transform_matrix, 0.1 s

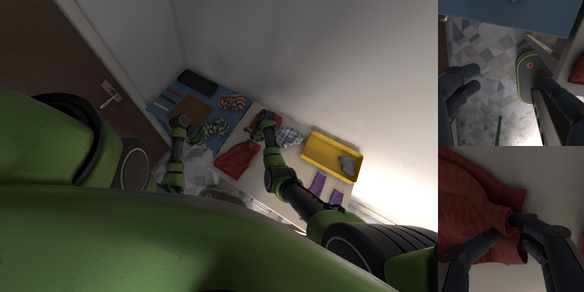R 527 -68 799, 6 -1 -100, 96 -26 6, 0, tips 0 -12 142, 12 3 146, -12 1 145. L 372 244 861, 0 2 -100, -18 -98 -2, 75, tips 0 47 146, 12 -45 146, -12 -45 147. Base. Camera 89 19 1670, 37 12 -92, 31 -95 0
right matrix: 0.259 0.964 0.062 0.527 0.966 -0.259 -0.012 -0.068 0.005 0.063 -0.998 0.799; gripper: 0.000; thumb: 0.000 -0.012 0.142; index: 0.012 0.003 0.146; middle: -0.012 0.001 0.145
left matrix: 0.984 -0.180 0.003 0.372 -0.180 -0.983 0.018 0.244 0.000 -0.018 -1.000 0.861; gripper: 0.075; thumb: 0.000 0.047 0.146; index: 0.012 -0.045 0.146; middle: -0.012 -0.045 0.147
base: 0.000 0.000 0.000

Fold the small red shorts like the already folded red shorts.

right matrix: 0.260 0.947 0.191 0.518 0.966 -0.255 -0.052 -0.067 0.000 0.198 -0.980 0.813; thumb: 0.000 0.012 0.129; index: 0.012 -0.018 0.133; middle: -0.012 -0.019 0.133
left gripper: 0.076; middle: -0.012 -0.046 0.147
